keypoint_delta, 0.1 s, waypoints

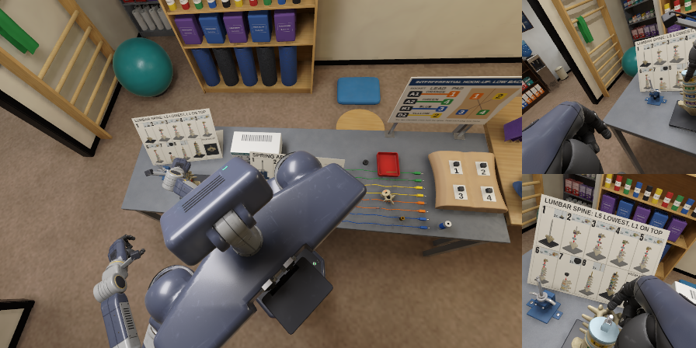R -541 1068 499, -37 93 4, 11 0 99, 38, tips 15 10 125, 15 83 125, 6 44 74, -10 41 65, -22 40 59. L -613 962 151, 7 95 30, 68 17 -72, 30, tips 15 -16 124, 15 -78 125, 7 -43 74, -10 -40 66, -21 -39 59. Base. Camera 1305, -12 91 40, 99 14 0

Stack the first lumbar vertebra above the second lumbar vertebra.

R500499500499500504499500495t500500500i500500500m500500500r500499500l501499501 L499500499504501498498500504t500500500m500500500r500500500l501500499 B500501500
